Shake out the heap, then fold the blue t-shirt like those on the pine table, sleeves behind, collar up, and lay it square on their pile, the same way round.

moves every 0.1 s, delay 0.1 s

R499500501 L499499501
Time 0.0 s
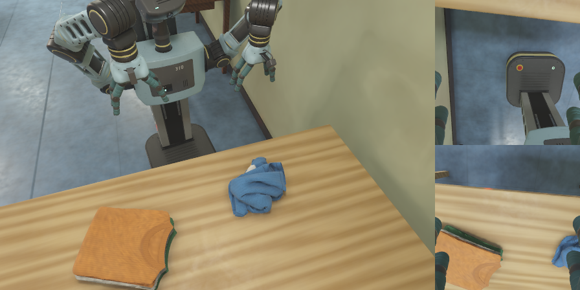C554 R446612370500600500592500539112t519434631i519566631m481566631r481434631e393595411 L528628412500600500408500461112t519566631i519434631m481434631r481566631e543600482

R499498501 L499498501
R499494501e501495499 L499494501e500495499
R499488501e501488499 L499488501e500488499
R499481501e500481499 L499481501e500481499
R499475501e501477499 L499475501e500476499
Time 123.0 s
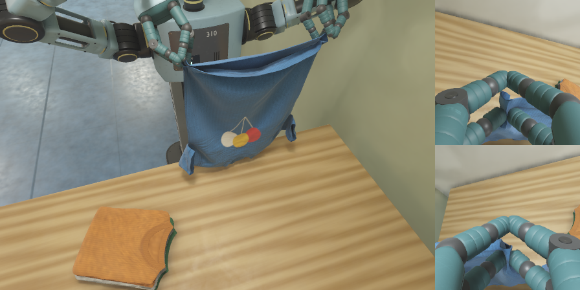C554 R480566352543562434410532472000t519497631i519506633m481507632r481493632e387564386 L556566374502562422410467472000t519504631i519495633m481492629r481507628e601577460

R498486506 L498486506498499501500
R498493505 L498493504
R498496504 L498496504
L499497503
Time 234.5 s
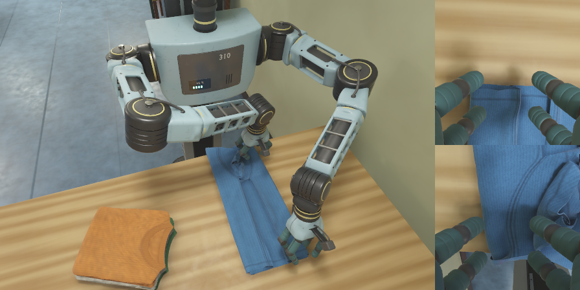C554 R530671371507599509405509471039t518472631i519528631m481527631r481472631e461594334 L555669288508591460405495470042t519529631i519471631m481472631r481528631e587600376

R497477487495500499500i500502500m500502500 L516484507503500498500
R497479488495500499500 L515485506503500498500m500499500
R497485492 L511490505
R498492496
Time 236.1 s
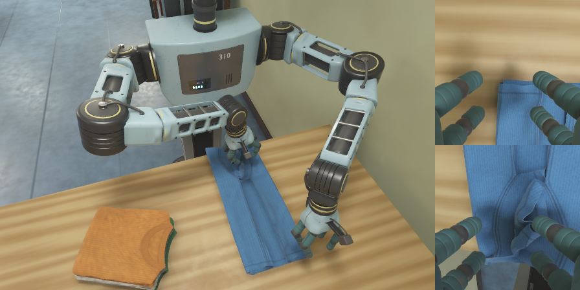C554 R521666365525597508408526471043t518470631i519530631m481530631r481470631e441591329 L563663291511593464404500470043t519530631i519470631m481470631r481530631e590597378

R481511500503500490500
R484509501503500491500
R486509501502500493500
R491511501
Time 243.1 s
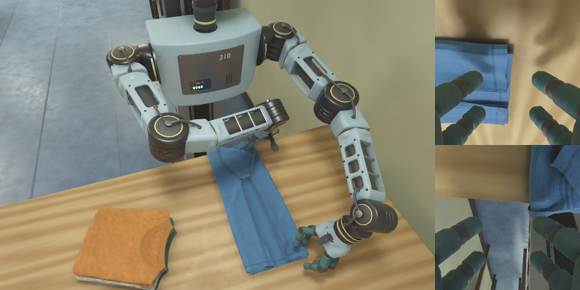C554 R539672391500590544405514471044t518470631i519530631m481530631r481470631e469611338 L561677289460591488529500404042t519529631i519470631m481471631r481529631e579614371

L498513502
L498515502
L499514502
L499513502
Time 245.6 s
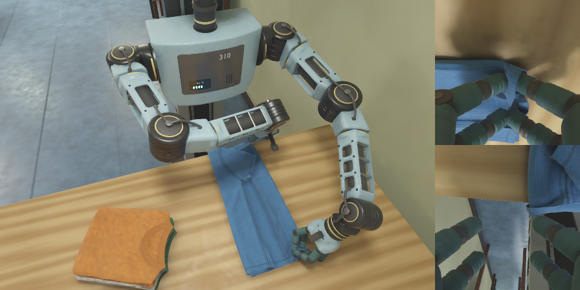C554 R538672391499590544405514471044t518470631i519530631m481530631r481470631e469611338 L559685293459590488530500404000t519510628i519493627m481495627r481505627e584617374

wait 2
R498505501
R499511502
R499515502
R499516502
R499516501
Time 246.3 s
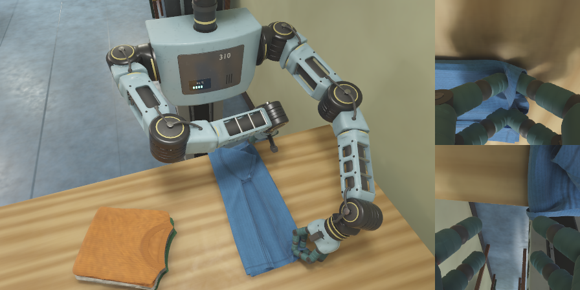C554 R538675392499590544405514471044t518470631i519530631m481530631r481470631e469612338 L559685293459590488530500404000t519510628i519493627m481495627r481505627e584617374

R499517501
R499517502
R499515503
R498511506
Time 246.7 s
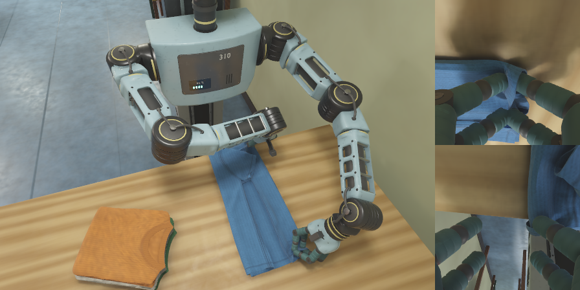C554 R539681392499590544405514471044t518470631i519530631m481530631r481470631e470615339 L559685293459590488530500404000t519510628i519493627m481495627r481505627e584617374

R496506509
R495502512
R495501514
R495500514
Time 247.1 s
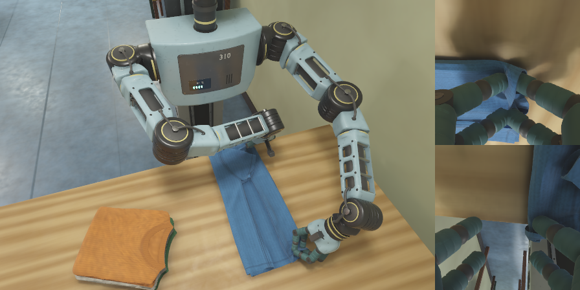C554 R538684394499590544405514471043t518470631i519530631m481530631r481470631e470617339 L559685293459590488529500404000t519510628i519493627m481495627r481505627e584617374

R495501514
R495501514
R494502515
R494502516
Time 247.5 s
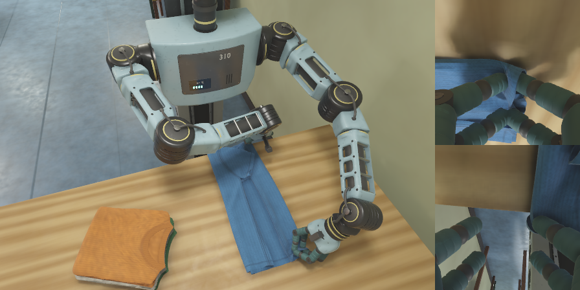C554 R537684399500590544405514471043t518470631i519530631m481530631r481470631e471617340 L559685293459590488530500404000t519509628i519493627m481495627r481505627e584617374

R494502516501500500500
R494502516
R494502515i500501500
R494503516
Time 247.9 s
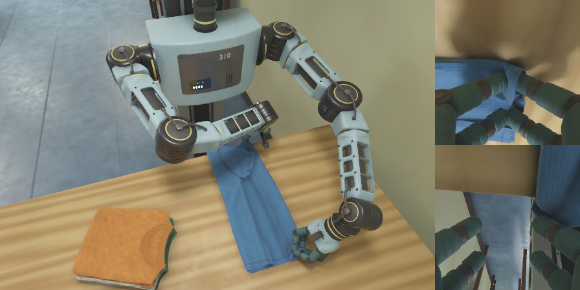C554 R535685404499590544405514471043t518470631i519530631m481530631r481470631e472617341 L559685293459590488530500404000t519509628i519493627m481495627r481505627e584617374

R495501515
R496492512e504492501
R497481507e501487498
R497473504e500485497
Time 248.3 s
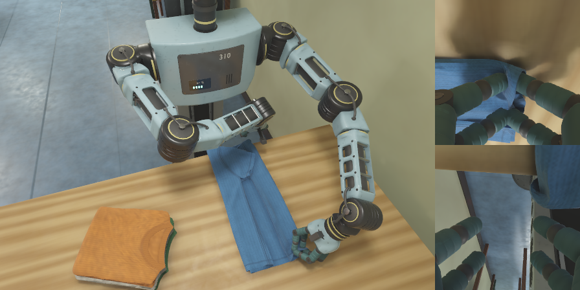C554 R533685409499590544405514471044t518470631i519530631m481530631r481470631e474617342 L559685293459590488530500404000t519509628i519493627m481495627r481505627e584617374

R498471502
R497474495498500499500
R497479486495501499500 L499498501
R495483480494501498500
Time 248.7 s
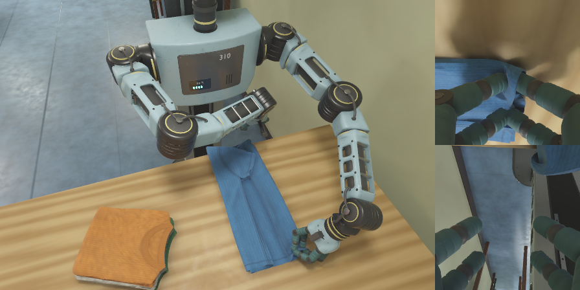C554 R533676409500590544405514471044t518470631i519530631m481530631r481470631e473611340 L559685293459590488530500404000t519509628i519493627m481495627r481505627e584617374

R495484478493501498500
R495484477493501498500
R495484477493501498500
R496484477493501498500
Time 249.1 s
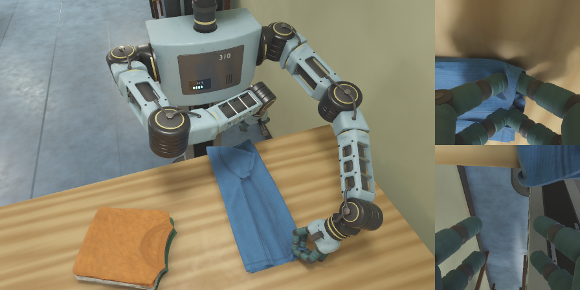C554 R532670402503593537405514471044t518470631i519530631m481530631r481470631e470606338 L559685293459590488530500404000t519509628i519493627m481495627r481505627e584617374

R496485479493500498500
R496490485495500499500
hold
R498498498
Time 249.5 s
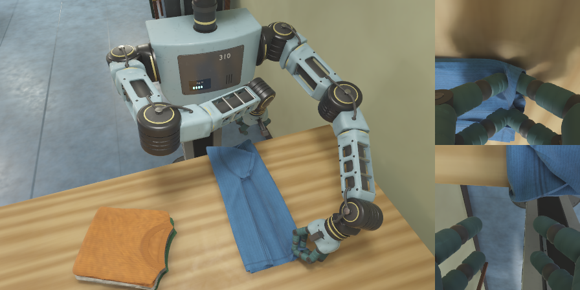C554 R531665394505595529406514470044t518470631i519530631m481530631r481470631e466600336 L559685293459590488530500404000t519509628i519493627m481495627r481505627e584617374

hold
hold
hold
R496499492499500499500
R493497483498501499500
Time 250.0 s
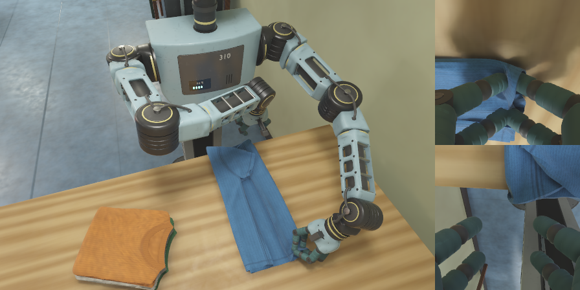C554 R531665394505596529405514470044t518470631i519530631m481530631r481470631e466600335 L559685293459590488530500404000t519509628i519493627m481495627r481505627e584617374

R490496473497501498500
R488494467496501498500
R486494462495501497500
R485493459494501497500
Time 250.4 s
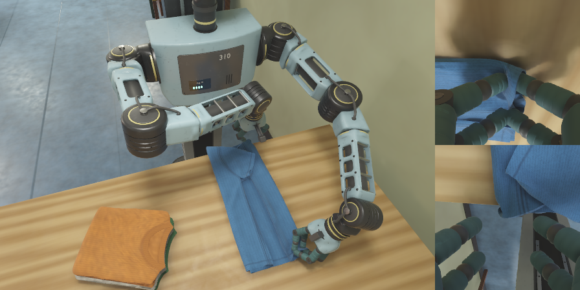C554 R528664384508596525405515471044t518470631i519530631m481530631r481470631e460599333 L559685293459590488530500404000t519509628i519493627m481495627r481505627e584617374

R484493457494501497500
R484493457494501498500
R485494459495501498500
R486494462495500498500
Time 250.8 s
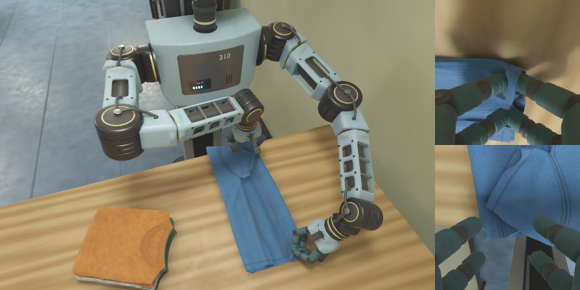C554 R523661369511598519406517471044t518470631i519530631m481530631r481470631e448596330 L559685293459590488530500404000t519509628i519493627m481495627r481505627e584617374

R488495467496500498500
R490496471496501498500
R493498477498504499500
R497500480500506500500
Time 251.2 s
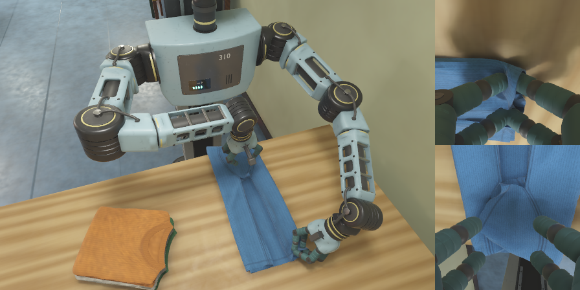C554 R519660358514598515406518471044t518470631i519530631m481530631r481470631e439596329 L559685293459590488530500404000t519509628i519493627m481495627r481505627e584617374

R500502482502509500500
R501504480503511500500
R501505479504513499500
R501505477504514499500
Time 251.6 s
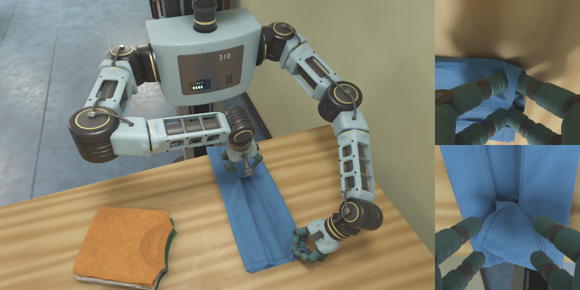C554 R519661351515598515403518482044t518470631i519530631m481530631r481470631e436597328 L559685293459590488530500404000t519509628i519493627m481495627r481505627e584617374

R501505475504515499500
R501505473504515500500
R502505472505516500500
R502506471505517500500i500499500
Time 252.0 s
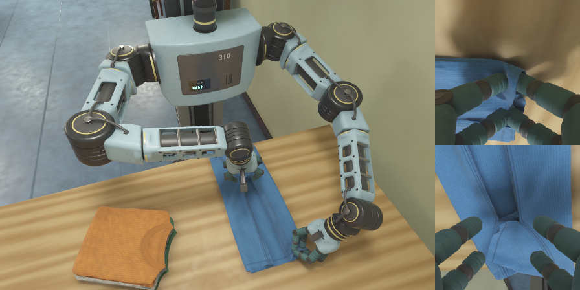C554 R520663342519597518402519500044t518470631i519530631m481530631r481470631e434599328 L559685293459591488530500404000t519509628i519493627m481495627r481505627e584617374

R502506469505518499500
R502506468505518499500
R502506467505519499500
R502507467506519499500
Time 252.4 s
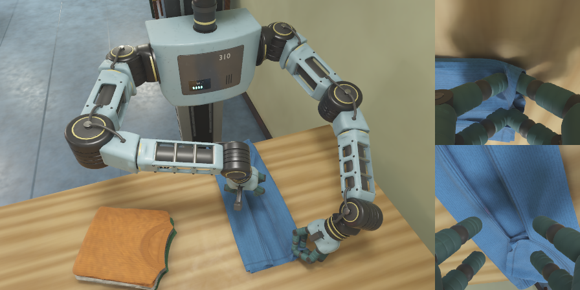C554 R521665331523595520404519521043t518470631i519530631m481530631r481470631e433602328 L559685293459591488530500404000t519509628i519493627m481495627r481505627e584617374

R502507467506520499500e502506499
R502507466506520499500
R502507466505520500500
R502507466505520500500
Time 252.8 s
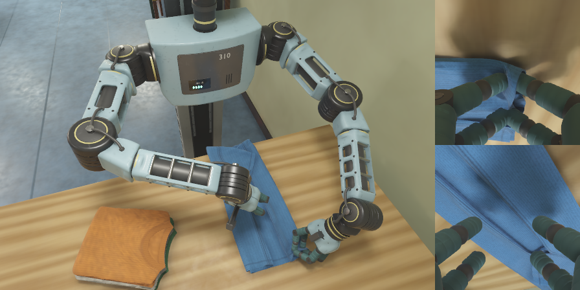C554 R522667319529593521412517545043t518470631i519530631m481530631r481470631e433604328 L559685293459590488530500404000t519509628i519493627m481495627r481505627e584616374

R502507467505520500500
R502506467506519499500
R502506467505519499500
R501506468505519499500
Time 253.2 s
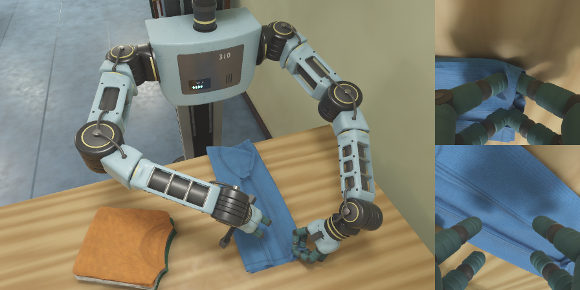C554 R523669309533592521423514562043t518470631i519530631m481530631r481470631e435607328 L559685293459591488530500404000t519509628i519493627m481495627r481505627e584616374

R502506469505519499500
R502506470505518500500
R502506471505517500500
R502506472504516500500
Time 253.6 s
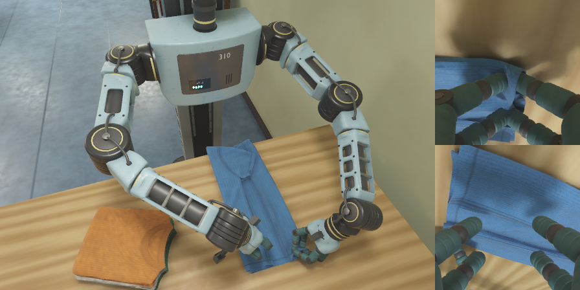C554 R524672296538590519441508580043t518470631i519530631m481530631r481470631e439609328 L559685293459591488530500404000t519509628i519493627m481495627r481505627e584616374

R501505474504516499500
R501505475504515499500t500501500m500499500
R501504477504514499500
R501504479503513500500
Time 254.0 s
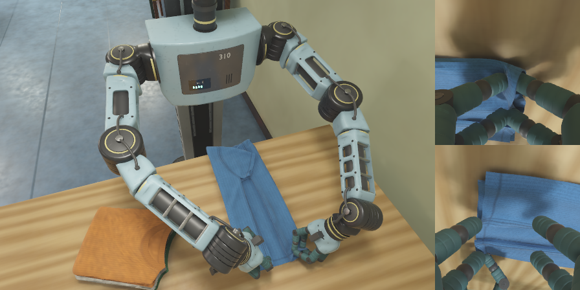C554 R525674288542589517454504589043t518470631i519530631m481530631r481470631e445612329 L559685293459591488530500404000t519509628i519493627m481495627r481505627e584616374

R501503482503512500500
R501503485502510500500
R500502490501507500500
hold
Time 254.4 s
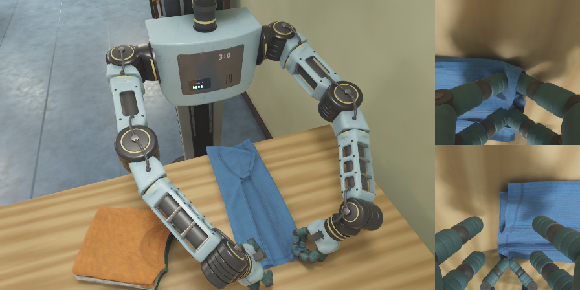C554 R526675280545588515469500595043t518471631i519530631m481529631r481470631e452614331 L559685293459591488530500404000t519509628i519493627m481495627r481505627e584616374

hold
hold
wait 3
R498498503
R498498504
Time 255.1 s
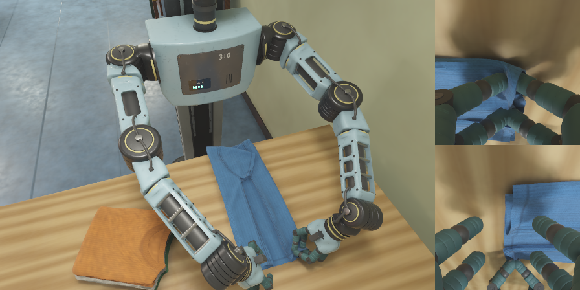C554 R526676279545588514471500596043t518471631i519530631m481529631r481470631e454614332 L559685293459590488530500404000t519509628i519493627m481495627r481505627e584616374

hold
hold
hold
hold
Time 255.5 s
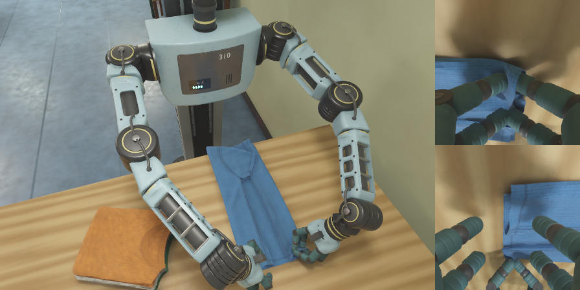C554 R526675279545588514471500596043t518471631i519530631m481529631r481470631e453614331 L559685293459591488530500404000t519509628i519493627m481495627r481505627e584616374

R500504502
R500508503
R501513503
R501516503
R501516504
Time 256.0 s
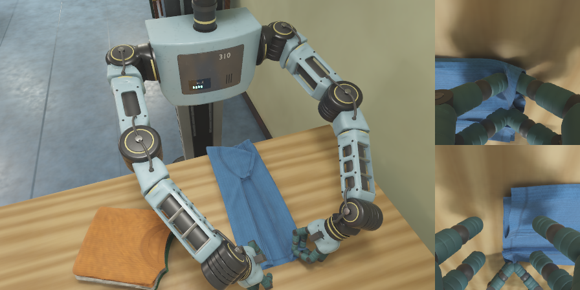C554 R526678280545588514470500596043t518471631i519530631m481529631r481470631e454615332 L559685293459591488530500404000t519509628i519493627m481495627r481505627e584616374

R501515504
R500511503
R499509503
R499507502
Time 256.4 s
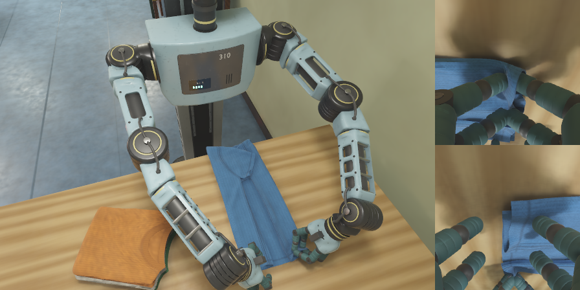C554 R527683280545588514470500596043t518471631i519530631m481529631r481470631e458618333 L559685293459591488530500404000t519509628i519493627m481495627r481505627e584616374

R498506503t500501500i500499500r500501500
Rt500505499i500493499m500493499r500507499
R497502505t500505500i500495500m500495500r500505500
R497502505t500501500i500498500m500498500r500502500
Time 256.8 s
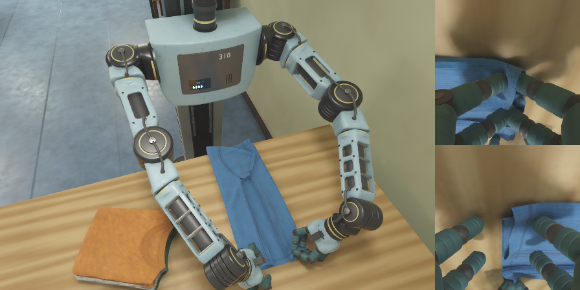C554 R527685280545588514470500596040t518472631i519529631m481528631r481472631e460619334 L559685293459590488530500404000t519509628i519493627m481495627r481505627e584616374

R497502505t500507499i500488498m500490498r500510498
R497502505t500503500i500496500m500497500r500504500
R497501505t500505500i500497501m500496500r500504500
R498501505i500498501m500499501r500502501
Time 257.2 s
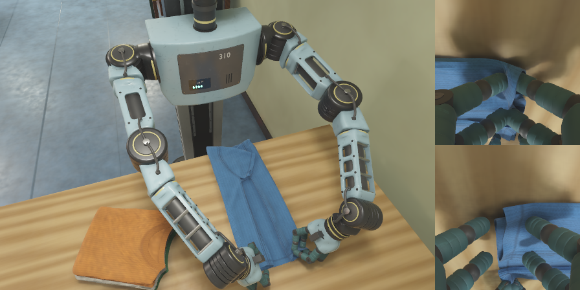C554 R526685281544588514471500596028t518479631i519522630m481520630r481479630e456619333 L559685293459590488529500404000t519509628i519493627m481495627r481505627e584616374

R498501505t500504500i500498501m500497501r500503501
R498501505t500504500i500497501m500496500r500504500
R497501505t500505500m500496500r500505500
R498501505i500498501m500496500
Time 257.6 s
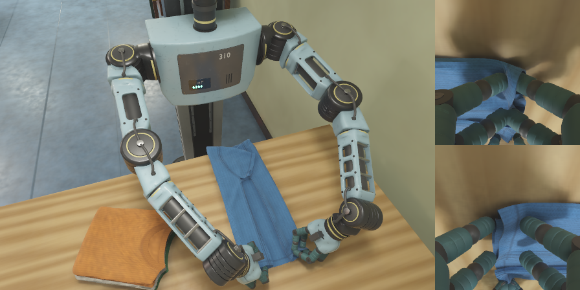C554 R526685283544589514471500596020t518482631i519518630m481518631r481482631e453619332 L559685293459590488530500404000t519509628i519493627m481495627r481505627e584616374

R498501505t500505500i500498501m500496500r500505500
R497500505t500505500i500498501m500496500r500505500
R497499506t500505500i500498501m500496500
Rt500505500i500498501m500496500r500505500
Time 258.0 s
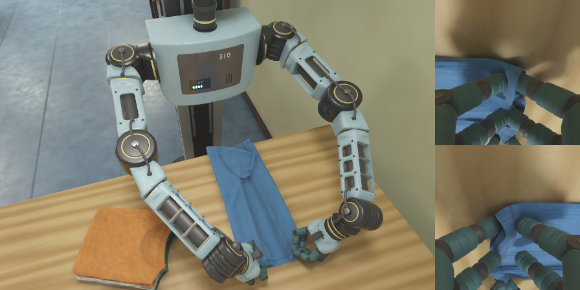C554 R526685284544588514471500596011t518487631i519514630m481514631r481487631e450618331 L559685293459590488530500404000t519509628i519493627m481495627r481505627e584616374

R498498503t500505500i500498501m500496500r500505500
Rt500506500i500498501m500496500
Rt500506499i500497501m500496500r500505500
Rt500507499i500496500m500496500r500505500
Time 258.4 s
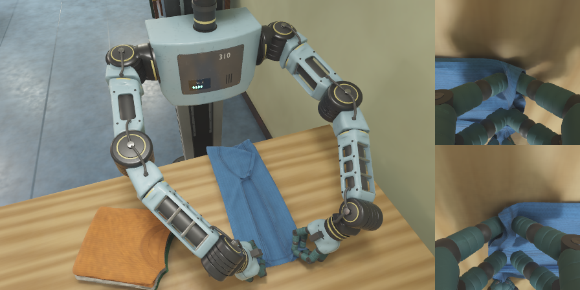C554 R525685284545588514471500596004t518491632i519511630m481510631r481491631e448618331 L559685293459591488530500404000t519509628i519493627m481495627r481505627e584616374

Rt500507499i500495500m500501500r500505500
Rt500502499i500499500r500505500
Rt500509496i500490496m500491496r500509496
Rt500519489i500474486m500474486r500523485
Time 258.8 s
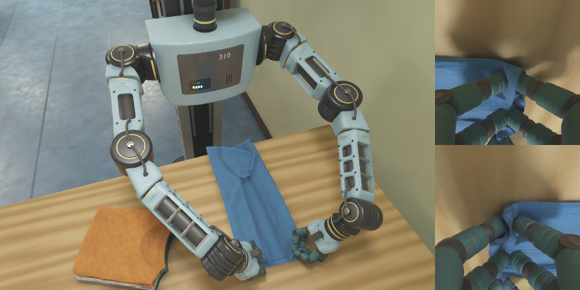C554 R525685284545588514471500596002t518493633i519511632m481510631r481496632e448618331 L559685293459591488530500404000t519509628i519493627m481495627r481505627e584616374

Rt500528482i500462474m500462474r500534473
Rt500530480i500460470m500461470r500536469
hold
Rm500462471
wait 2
R499496503 L499495503
R498491505499500500500 L498490504499500499500
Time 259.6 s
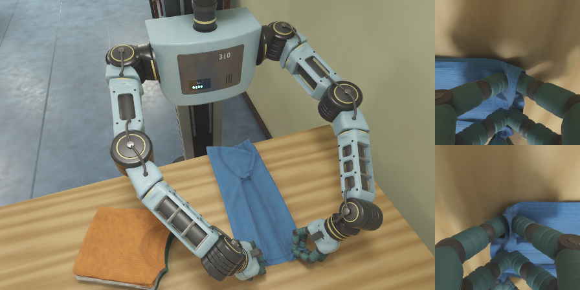C554 R525685285545588514470500596000t518494632i519510631m481507631r481497631e448618331 L559685293459590488530500404000t519509628i519493627m481495627r481505627e584616374

R498485507 L498485506
R497482508498500500500 L497482508498500499500
R497479510498500500500 L497480510
R496478511498500500500 L497478510498500500500
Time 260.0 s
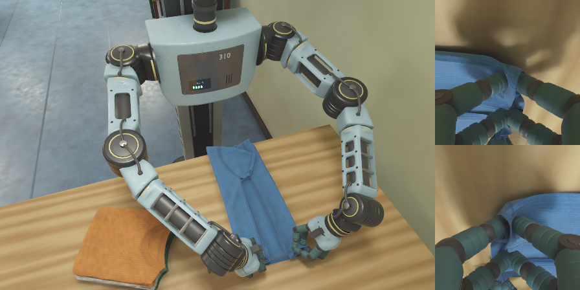C554 R525681286544589513471501596000t518494632i519510631m481507631r481497631e444615329 L558681294460591487530499404000t519509628i519493627m481495627r481505627e587614376

R495477513497500500500 L496477512498500500500
R495477515 L496476514497500500500
R495476517497500500500 L495476516497500499500
R494476518497500500500e481483499 L495476518497500499500
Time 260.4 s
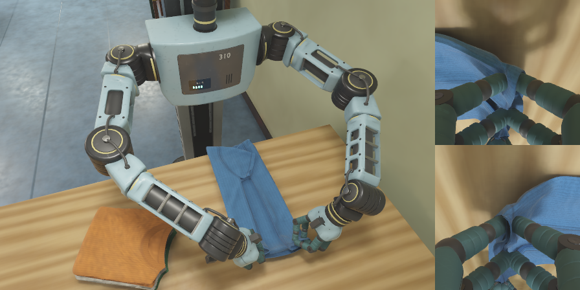C554 R524674290544589509471504596000t518494632i519510631m481507631r481497631e437610328 L558674297461591484530496405000t519510628i519493627m481495627r481505627e594609381

R494476520497499500500e481481499 L494476520497501499500
R493476521497499500500 L493476521
R493476521497500500500 L493476522498501500500
R493476521497500500500 L493476522498500500500
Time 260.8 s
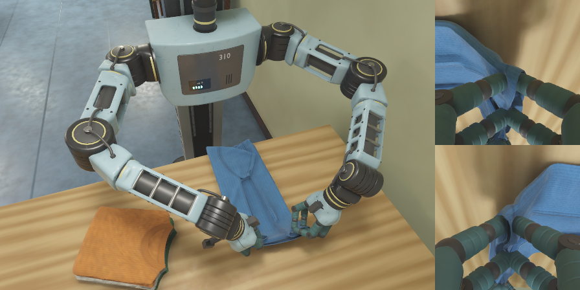C554 R522666296544589506470508595000t518494632i519510631m481507631r481497631e430604328 L556666303462590480529492405000t519510628i519493627m481495627r481505627e600605387

R493476521498500500500 L493476521497500499500
R494476521498499500500 L493476521497500499500
R494477520498500499500 L494477520
R494478519497500499500 L494478520498500500500
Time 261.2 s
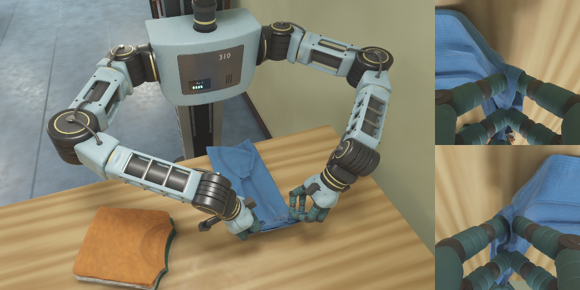C554 R520658303544590503471512595000t518494632i519510631m481507631r481497631e424598329 L554658310463590477529488405000t519510628i519493627m481495627r481505627e604601393

R494479519 L494479519498500500500
R494480518498500500500 L494480519498501499500
R495481517 L494481517498501499500
R495483516498500500500 L495483516
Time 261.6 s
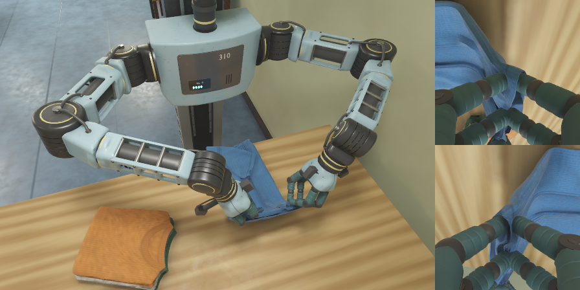C554 R518650309545589500471515595000t518494632i519510631m481507631r481497631e420594330 L552651317464590475529485406000t519510628i519493627m481495627r481505627e607598399

R496485514 L495485514499500500500
R496487513498499500500 L496487513499500500500
R497491509 L497491510
hold
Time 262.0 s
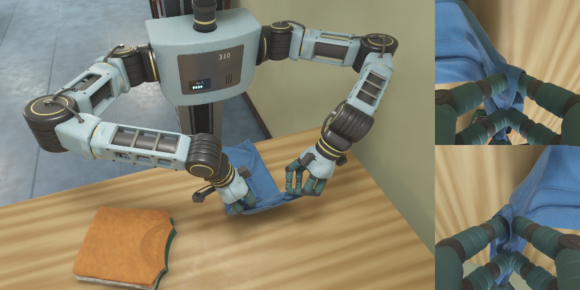C554 R517645313545589498471517594000t518494632i519510631m481507631r481497631e417591331 L550645321464589473529483406000t519510628i519493627m481495627r481505627e609597402

hold
R499499501 L499499501
hold
hold
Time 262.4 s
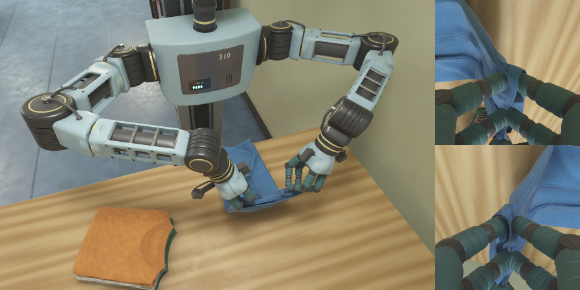C554 R516644315545589498471517594000t518494632i519510631m481507631r481497631e416591332 L550644323464589473529483406000t519510628i519493627m481495627r481505627e609596403

hold
hold
R500500500
hold
hold
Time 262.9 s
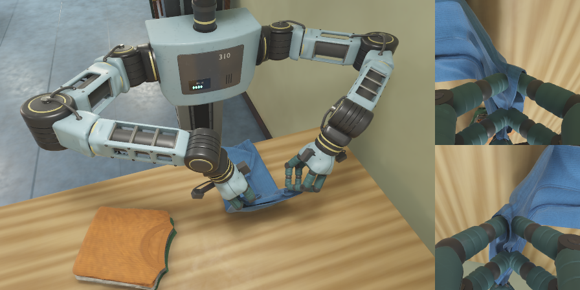C554 R516644314545589498470517594000t518494632i519510631m481507631r481497631e416591332 L550644323464589473529483406000t519510628i519493627m481495627r481505627e609596403

hold
hold
B497500500
B486500500
B471500499
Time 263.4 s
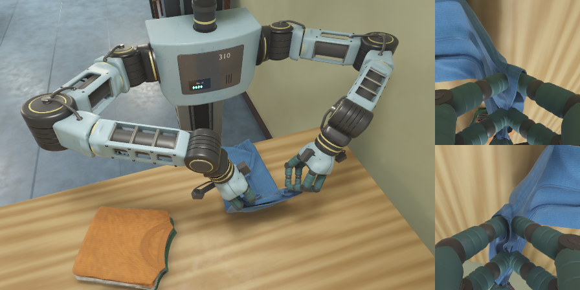C554 R516644315545589498470517594000t518494632i519510631m481507631r481497631e416591332 L550644323464589473529483406000t519510628i519493627m481495627r481505627e609596404

B457500499
B447500499
B441500499
B440500499
